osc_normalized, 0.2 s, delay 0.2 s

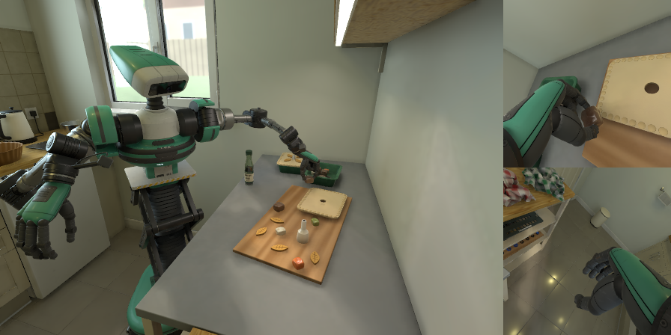R 520 -349 177, 0 -1 -100, 78 -63 0, 40, tips 15 19 124, 21 74 125, 4 74 126, -12 75 122, -27 77 109. L 402 541 86, -1 0 -100, -32 -95 1, 19, tips 15 -23 124, 15 -69 126, 6 -45 64, -10 -42 58, -22 -41 52. Base. Camera 1139 -245 540, -78 51 -36, 55 84 0

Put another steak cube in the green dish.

[0.000, 0.000, 0.000, 0.000, 0.000, 0.000, 0.17, 0.000, 0.000, 0.000, 0.000, 0.000, 0.000, 0.000, 0.000, 0.000, 0.000, 0.000, 0.000, 0.000, 0.000, 0.000, -0.018, 0.176, 0.005, 0.008, -0.005, 0.220, 0.92, 0.000, 0.000, 0.000, 0.000, 0.000, 0.000, 0.000, 0.000, 0.000, 0.000, 0.000, 0.000, 0.000, 0.000, 0.000, 0.000, 0.000, 0.000]
